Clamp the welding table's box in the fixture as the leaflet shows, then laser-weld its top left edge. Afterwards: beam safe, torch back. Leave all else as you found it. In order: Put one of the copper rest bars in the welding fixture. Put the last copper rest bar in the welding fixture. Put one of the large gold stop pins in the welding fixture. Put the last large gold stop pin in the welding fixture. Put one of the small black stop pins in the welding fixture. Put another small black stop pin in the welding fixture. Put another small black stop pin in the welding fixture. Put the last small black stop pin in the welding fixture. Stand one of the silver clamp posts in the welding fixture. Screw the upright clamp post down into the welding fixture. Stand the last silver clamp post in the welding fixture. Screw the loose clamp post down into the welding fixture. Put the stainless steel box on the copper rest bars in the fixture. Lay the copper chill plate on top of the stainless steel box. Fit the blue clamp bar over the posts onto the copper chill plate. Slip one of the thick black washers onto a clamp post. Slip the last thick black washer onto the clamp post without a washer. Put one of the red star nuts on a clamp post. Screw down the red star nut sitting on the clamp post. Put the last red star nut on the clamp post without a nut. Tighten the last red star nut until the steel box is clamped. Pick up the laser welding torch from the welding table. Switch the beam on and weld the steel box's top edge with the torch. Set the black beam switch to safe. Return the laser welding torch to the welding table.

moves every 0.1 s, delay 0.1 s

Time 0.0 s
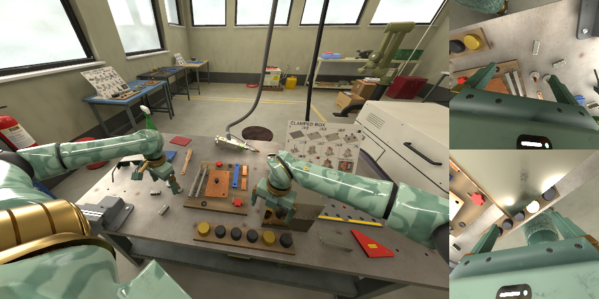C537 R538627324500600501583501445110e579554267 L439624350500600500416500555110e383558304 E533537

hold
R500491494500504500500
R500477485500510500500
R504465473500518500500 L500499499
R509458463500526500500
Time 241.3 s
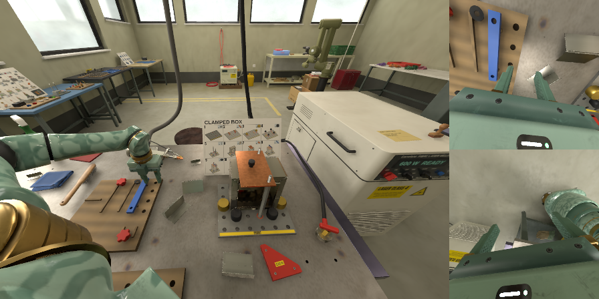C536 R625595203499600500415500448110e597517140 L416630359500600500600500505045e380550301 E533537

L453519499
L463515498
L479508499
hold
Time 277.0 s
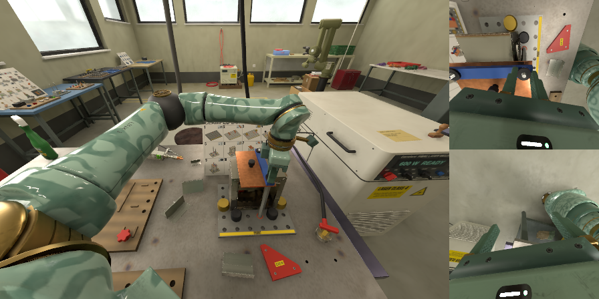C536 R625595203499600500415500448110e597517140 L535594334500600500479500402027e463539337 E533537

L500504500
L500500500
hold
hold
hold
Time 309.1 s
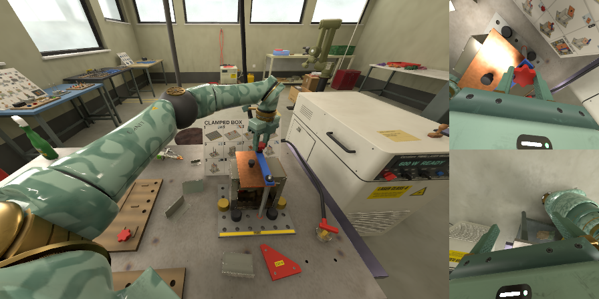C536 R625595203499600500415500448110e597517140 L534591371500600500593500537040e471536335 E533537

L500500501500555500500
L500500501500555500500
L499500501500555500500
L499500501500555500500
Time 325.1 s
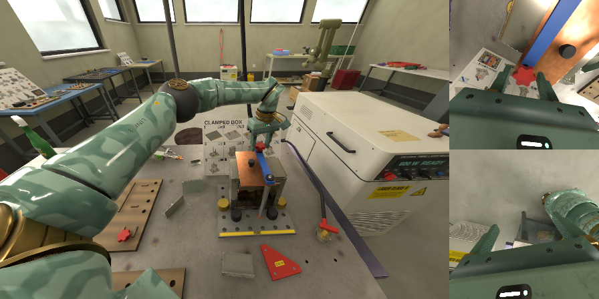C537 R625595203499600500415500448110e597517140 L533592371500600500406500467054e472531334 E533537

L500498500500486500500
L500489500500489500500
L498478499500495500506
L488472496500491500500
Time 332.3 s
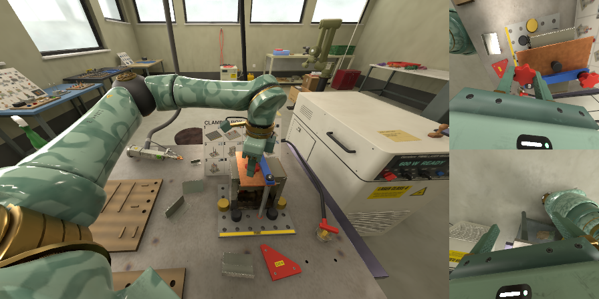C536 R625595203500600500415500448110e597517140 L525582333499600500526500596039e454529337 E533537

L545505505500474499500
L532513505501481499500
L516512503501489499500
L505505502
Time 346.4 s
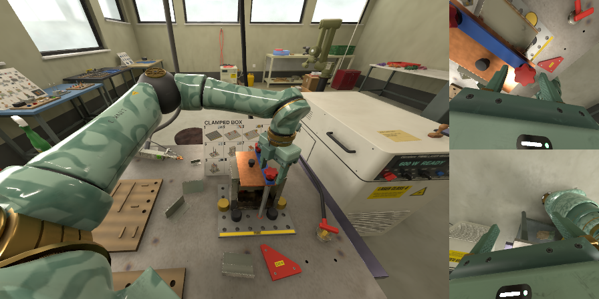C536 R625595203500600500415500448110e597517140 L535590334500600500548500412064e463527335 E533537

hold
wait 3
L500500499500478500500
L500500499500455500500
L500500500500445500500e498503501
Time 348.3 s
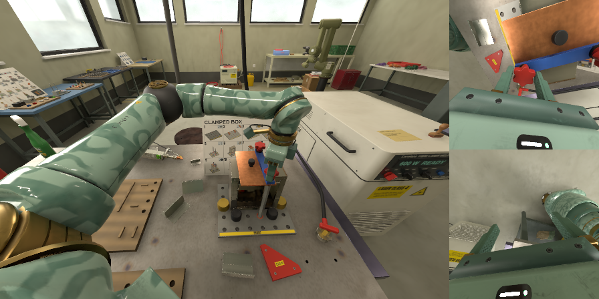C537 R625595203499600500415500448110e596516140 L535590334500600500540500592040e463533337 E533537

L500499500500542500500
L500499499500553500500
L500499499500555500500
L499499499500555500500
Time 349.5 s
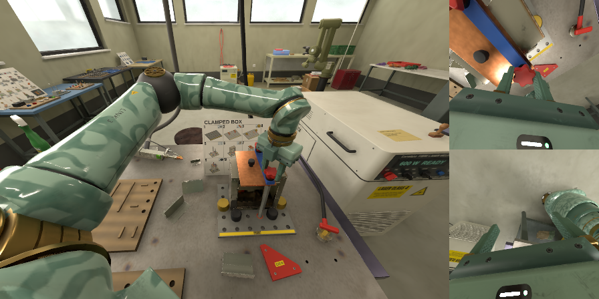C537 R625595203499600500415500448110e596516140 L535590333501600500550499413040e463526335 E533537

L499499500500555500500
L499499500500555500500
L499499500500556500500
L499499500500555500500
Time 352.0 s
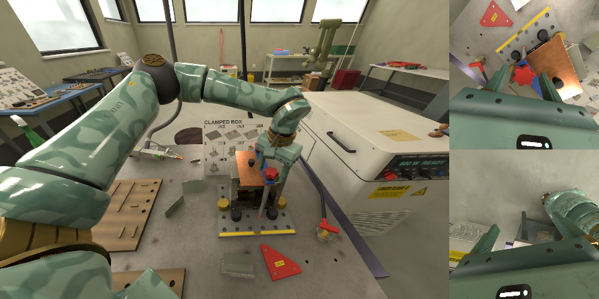C536 R625595203500600500415500448110e596516140 L535590333500600500423500563065e464521333 E533537

L500499500500444500500
L499500500500444500500
L499500500500444500500
L500500500500445500500
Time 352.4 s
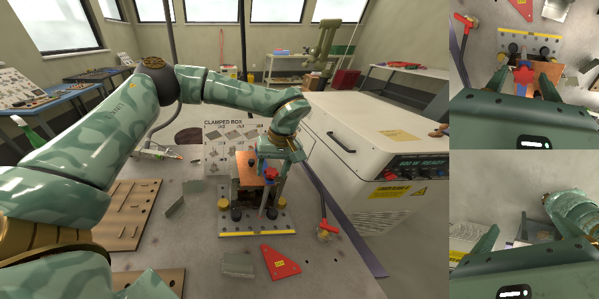C537 R625595203500600500415500448110e596516140 L535590333500600499401500487065e464522334 E533537

L500499500501445500500
L500499500501444500500
L499500499500444500500e499500500
L499500500500444499500
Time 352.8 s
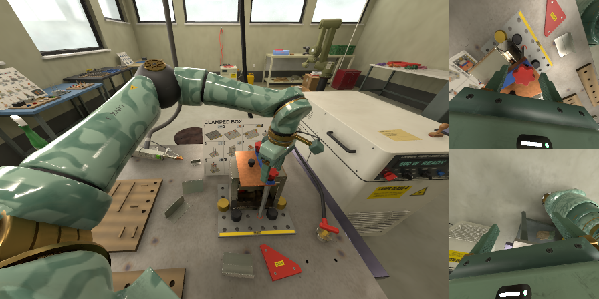C537 R625595203499600500415500448110e597517140 L535590334500600500442499419065e464523334 E533537

L500500500500444499500
L500500499500444500500
L500499500500444500500
L500500500500444500500
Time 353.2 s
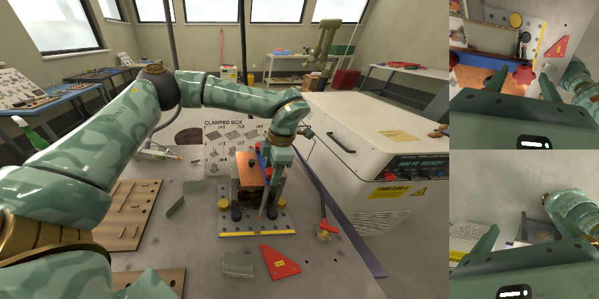C537 R625595203499600500415499448110e597517140 L535591334500600500520499402065e463525335 E533537

L499500499500444500500
L500499499501444500500
L500499500501444500500
L500500500500445500500
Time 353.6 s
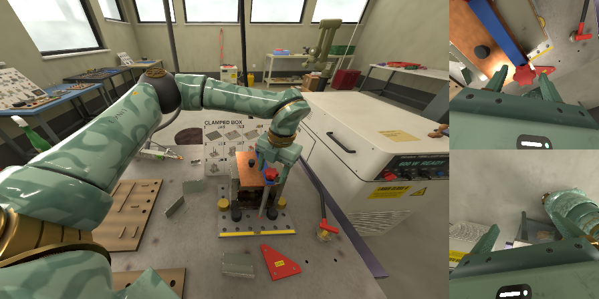C536 R625595203500600500415500448110e597517140 L535591334500600500585500448065e463527335 E533537

L499500500500445500500
L499499500500444500500
L500500499500444500500
L500500499500444500500
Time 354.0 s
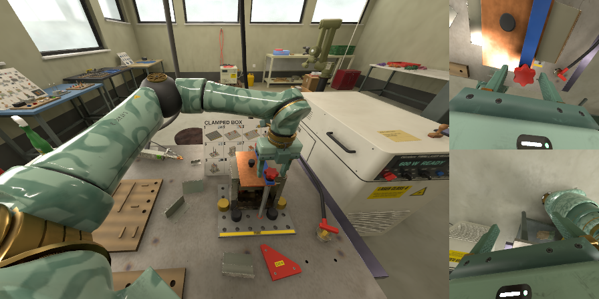C536 R625595203500600500415500448110e597517140 L535591334500600500596500527065e463530336 E533537

L500499500501445500500
L499500500500446500500
L499500500500458500500
L499500500500471500466
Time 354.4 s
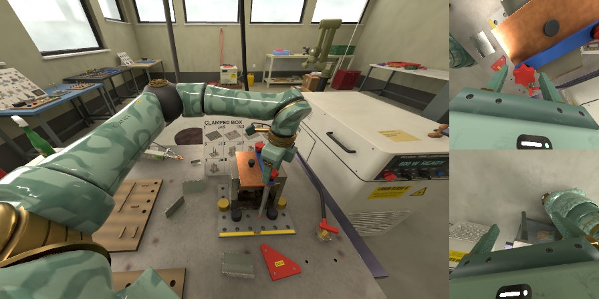C536 R625595203500600500415500448110e597517140 L535591334500600500553500585065e463533337 E533537

L500500500500483500500
L500500499500496500500
L500499499500520500500
L500499499500542500500
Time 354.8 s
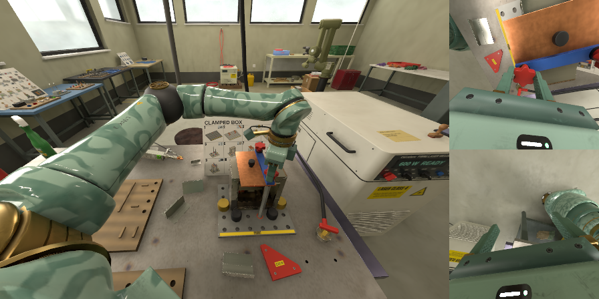C537 R625595203500600500415500448110e597517140 L535591334500600500550500586040e463533337 E533537

L500499499500553500500
L500499499500555500500
L500499499500556500500
L499499499500555500500
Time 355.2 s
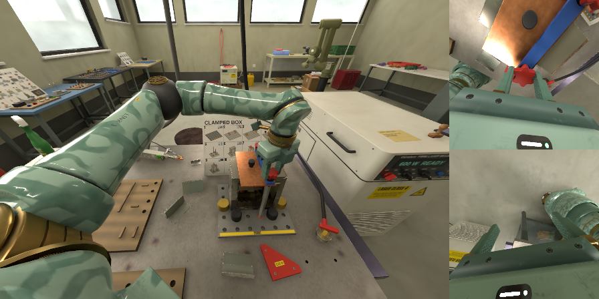C537 R625595203500600500415500448110e597517140 L535591334500600501597500525040e463530336 E533537

L499499499500555500500
L499499499500555501500
L499499499500555501500
L499499499500555501500
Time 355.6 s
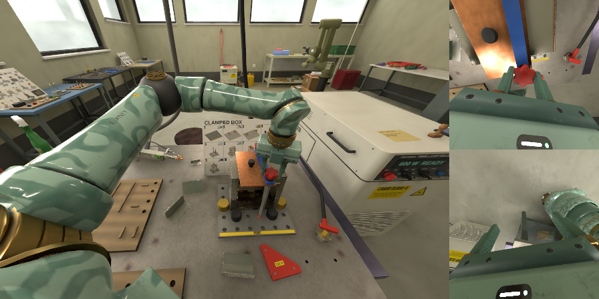C537 R625595203499600500415500448110e597517140 L535591334501600500585499448040e463528336 E533537

L499499499500555501500
L499499499500555501500
L499499499500556501500
L499499499500556501500
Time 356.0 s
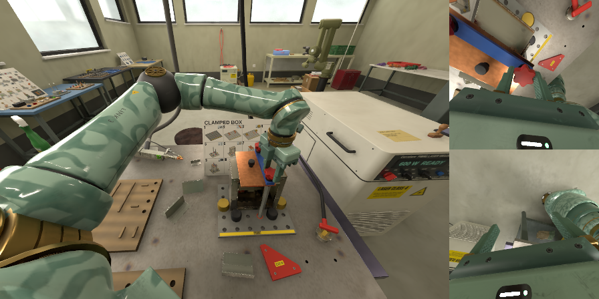C537 R625595203499600500415500448110e597517140 L535591334501600500521499402040e463526335 E533537

L498499499500554501500
L498499500500555500500
L499499500500555500500
L499499500500555501500
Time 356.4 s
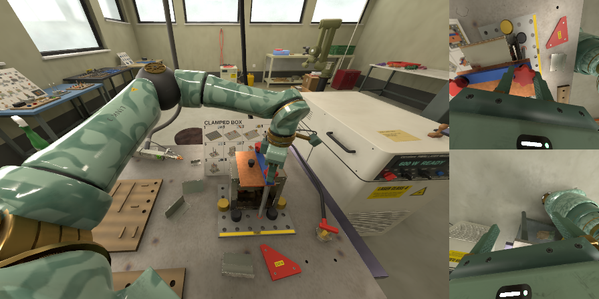C536 R625595203499600500415500448110e597517140 L535591334501600499444500417040e463524335 E533537

L499499500500554500500
L499499500500551500500
L499499500501534500500
hold
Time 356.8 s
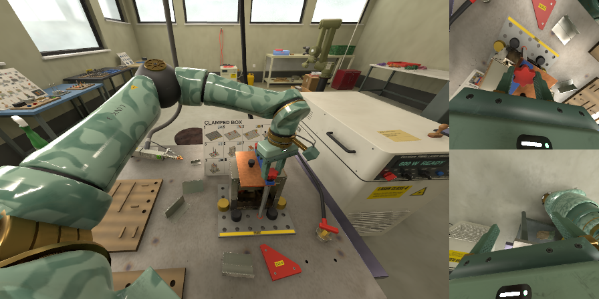C536 R625595203499600500415500448110e597517140 L535591334500600499405500470040e464523334 E533537

hold
hold
L499499500500522500500
L499499500500545500500
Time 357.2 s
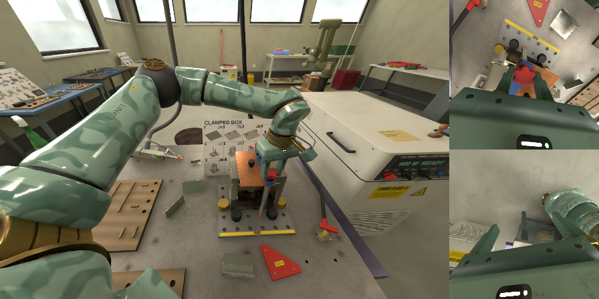C536 R625595203499600500415500448110e597517140 L535591334500600499401500483040e464523334 E533537

L499499500500554500500
L499499500500555500500
L499499500500555500500
L499499500500552500500
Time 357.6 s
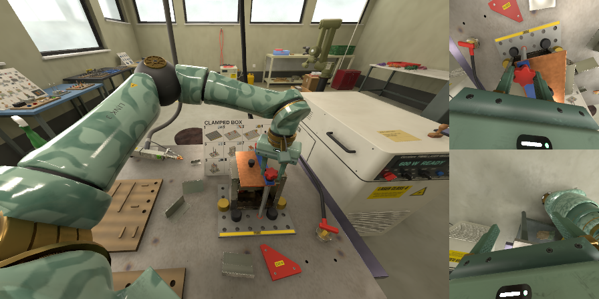C536 R625595203499600500415500448110e597517140 L535591334500600499419500559040e464521334 E533537

L499499500500534500500
L499499500500513500524
L499499500501496500500
L500500500500483500500
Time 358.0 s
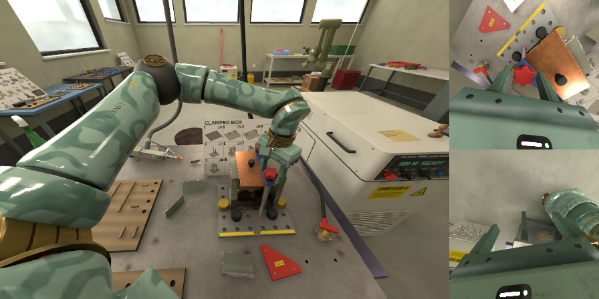C536 R625595203500600500415500448110e597517140 L535591334500600500438500578064e464521333 E533537

L500500500500466500500
L500500499500452500500
L500500499500446500500
L499499500500445500500
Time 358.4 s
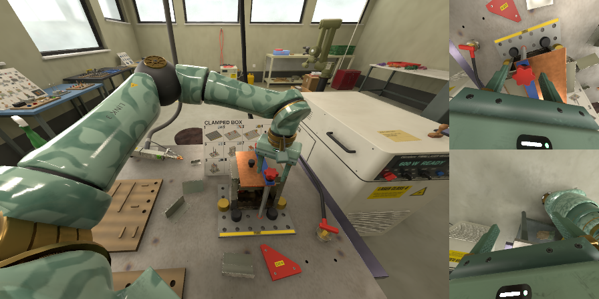C536 R625595203500600500415500448110e597517140 L535591334500600500404500528064e464522334 E533537

L499499500500444500500
L500500500500444500500
L500500500500444500500
L500499500501444500500
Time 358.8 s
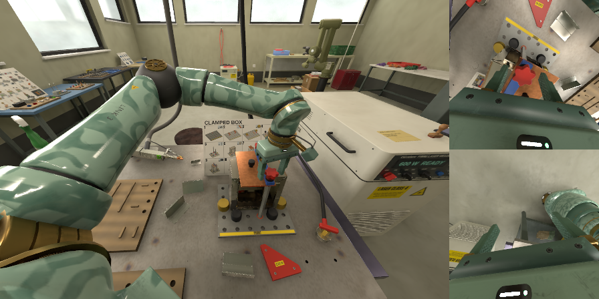C536 R625595203500600500415500448110e597517140 L535591334500600499414499448064e464523334 E533537

L499499499501445500500
L500500499500444499500
L500500500500444499500
L500500500500444500500
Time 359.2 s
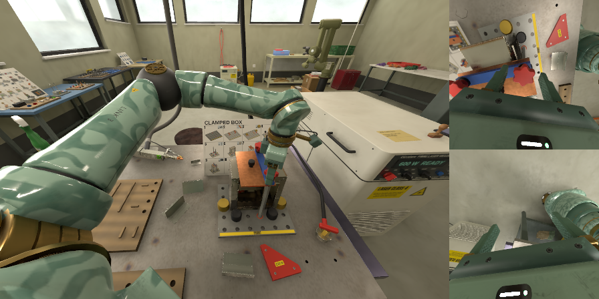C536 R625595203500600500415500448110e597517140 L535591334501600499479499402064e463525335 E533537

L499500500500444500500
L500499500501444500500e500500500
L500499499501445500500
L500499499500445500500
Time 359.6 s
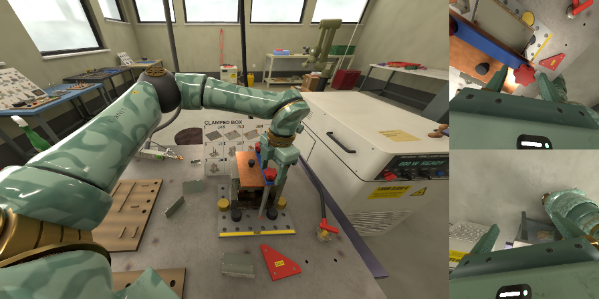C536 R625595203500600500415500448110e597517140 L535591334500600500557500418064e463526335 E533537

L499500500500445500500
L499500500500444500500
L500500500500444500500
L500500500500444500500
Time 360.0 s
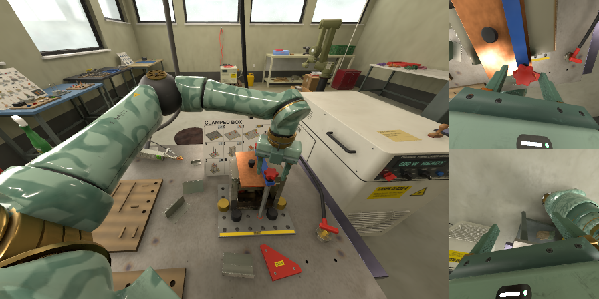C537 R625595203500600500415500448110e597517140 L535591334500600500599500486064e463529336 E533537

L500500499501444500500
L499500499501444500500
L499499500500444500500
L499499500500446500500
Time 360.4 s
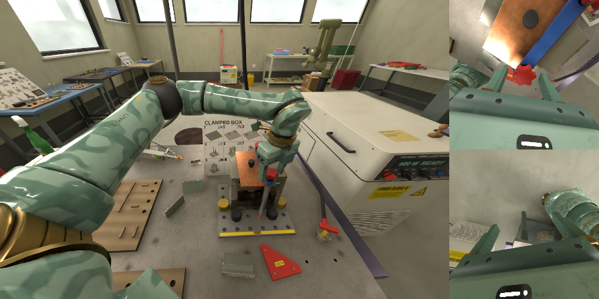C536 R625595203500600500415500448110e597517140 L535591334500600500578500562064e463532336 E533537

L500500500500457500500
L500500499500470500466
L500500500500484500500
L499499500500496500500
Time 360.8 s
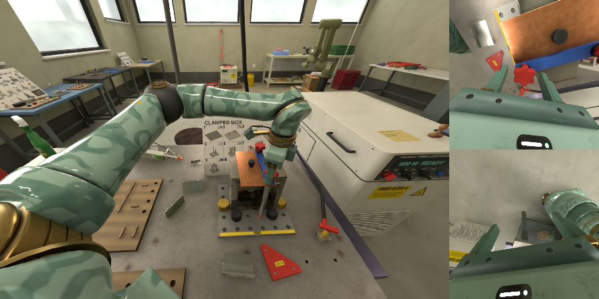C536 R625595203500600500415500448110e597517140 L535591334499600500541500591064e463534337 E533537

L499499500500520500500
L500500500500542500500
L500500499500553500500
L500499499500555500500
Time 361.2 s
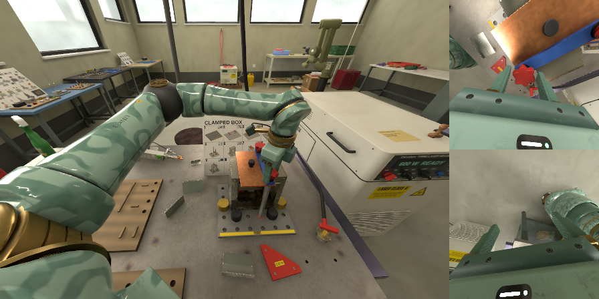C537 R625595203500600500415500448110e597517140 L535591334500600500579500561044e463532336 E533537

L500499499500555500500
L499499499500555500500
L499499499500555500500
L499499499500555500500
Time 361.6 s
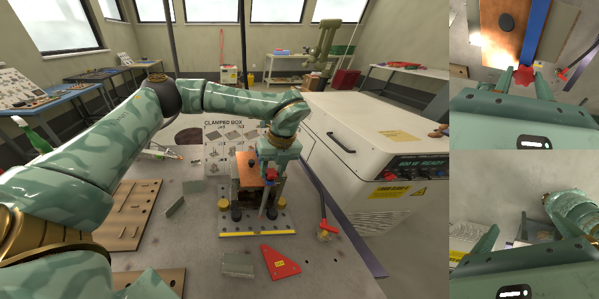C537 R625595203499600500415500448110e597517140 L535591334501600501599500485044e463529336 E533537

L499499499500555500500
L499499499500552501500
L499499499500533501500
hold
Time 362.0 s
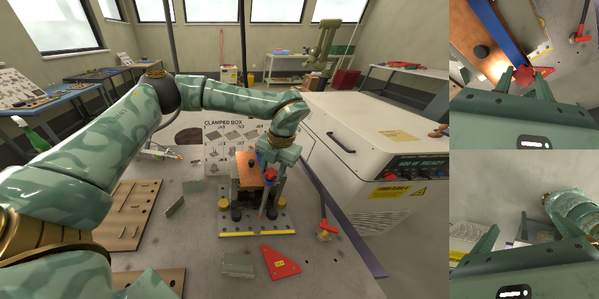C537 R625595203499600500415500448110e597517140 L535591334501600500568499426044e463527335 E533537

hold
hold
L499499499500522501500
L499499499500545501500
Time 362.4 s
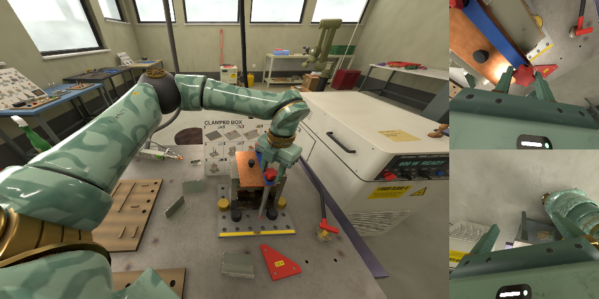C537 R625595203499600500415500448110e597517140 L535591334501600500557499418044e463527335 E533537

L499499499500554501500
L499499499500554501500
L499499499500555501500
L499499500500555501500
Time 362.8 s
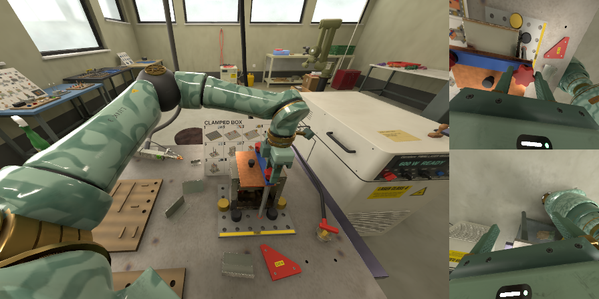C537 R625595203499600500415500448110e597517140 L535591334501600499482500402044e463525335 E533537

L499499500500555501500
L499499500501555501500
L499499500501555501500
L499499500500556501500
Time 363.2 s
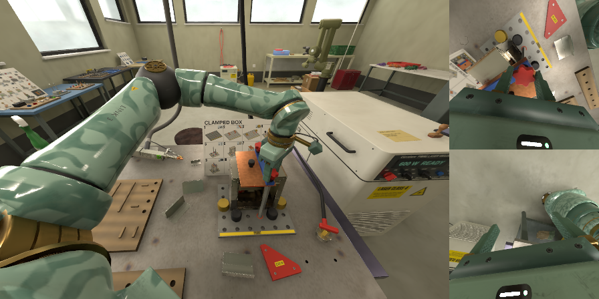C537 R625595203499600500415500448110e597517140 L535591334500600499416500446044e464523334 E533537

L499499500500555501500
L499499500500555501500
L499499500500555501500
L499499500501555501500
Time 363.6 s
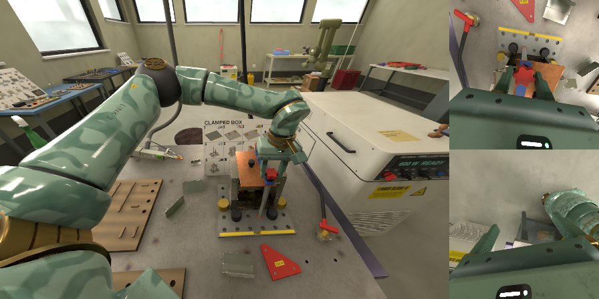C536 R625595203499600500415500448110e597517140 L535591334500600499403500523044e464522334 E533537

L499499500501555500500
L499499500501552500500
L499499500501534501500
L499499500501514500521
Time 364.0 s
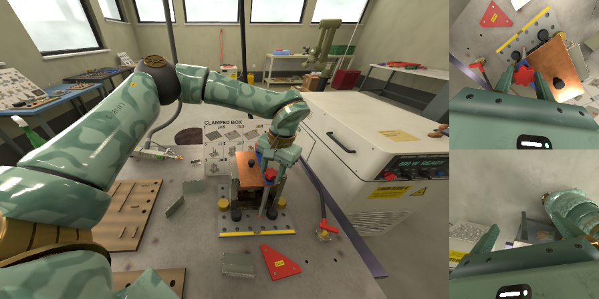C537 R625595203499600500415500448110e597517140 L535592334500600499439500579044e465521333 E533537

L499499500501496500500
L499499500500483501500
L500500500500466501500
L500500499500453500500
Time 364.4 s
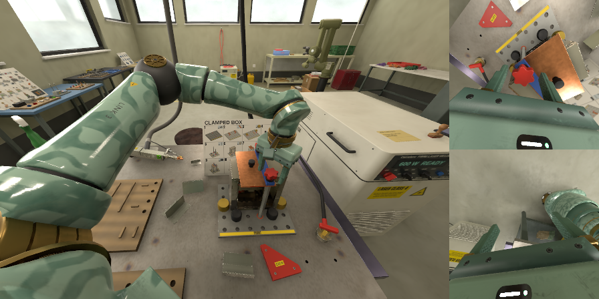C536 R625595203500600500415500448110e597517140 L535591334499600499422500563065e465521333 E533537

L500500499501446500500
L500500500501444500500
L500499500500444500500
L499499500500444499500
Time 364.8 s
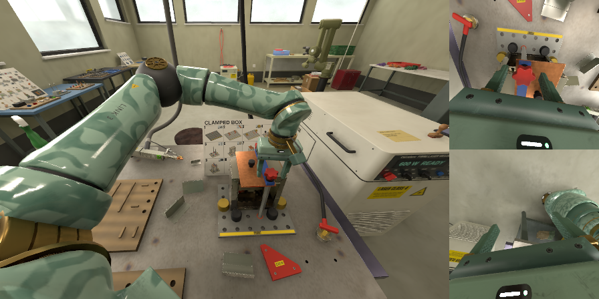C536 R625595203499600500415500448110e597517140 L535591334499600500401499487065e465523334 E533537

L499500500500444499500
L500500500500444500500
L500500500500444500500
L500499499501444500500
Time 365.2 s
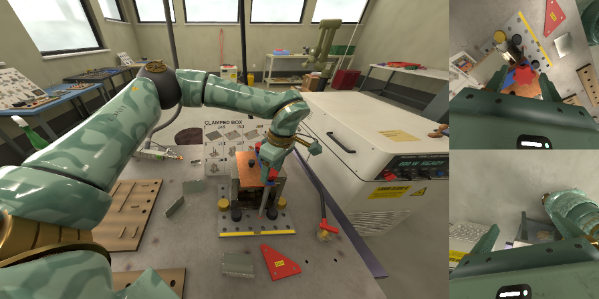C536 R625595203500600500415500448110e597517140 L535592334500600499442499419065e464524335 E533537

L499499500501444500500
L500499500500445499500
L500500500500445499500
L500500499500444500500e500500500
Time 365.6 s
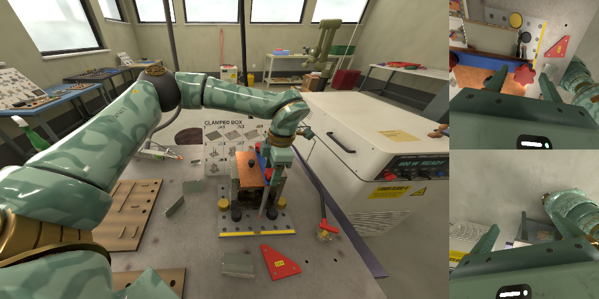C537 R625595203500600500415500448110e597517140 L535591334501600500519500402065e463526335 E533537

L500500499500444500500
L500499499500445500500
L499499500500444500500
L499500500500444500500
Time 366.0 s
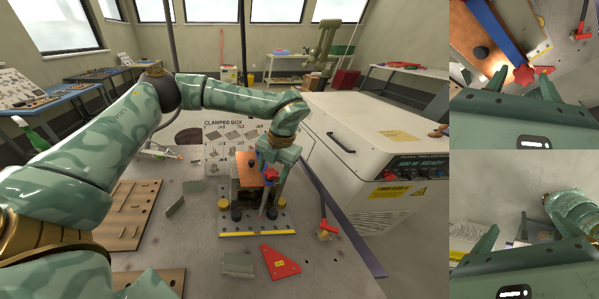C536 R625595203500600500415500448110e597517140 L535591334501600500585500447065e463527335 E533537

L499500500500444500500
L500500500501444500500
L500500500501444500500
L500500499500444500500
